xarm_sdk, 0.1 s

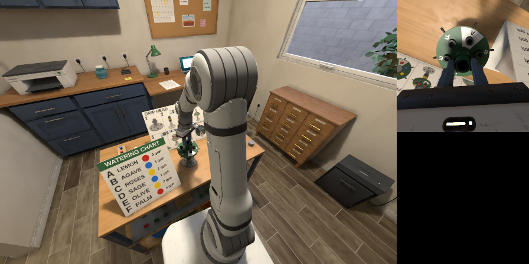R 497 -6 197, 1 0 -100, -58 82 0, 31. Base. Camera 1 120 743, 68 -27 -68, -36 -93 0
arm.set_servo_cartesian([497.2, -5.9, 196.5, -179.7, 0.3, -144.6])
arm.set_gripper_position(236)
base.move(0.0, 0.0, 0.0)

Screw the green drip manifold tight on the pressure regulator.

arm.set_servo_cartesian([497.2, -6.0, 196.4, -179.7, 0.3, -145.2])
arm.set_gripper_position(313)
base.move(0.1, 0.0, 0.0)
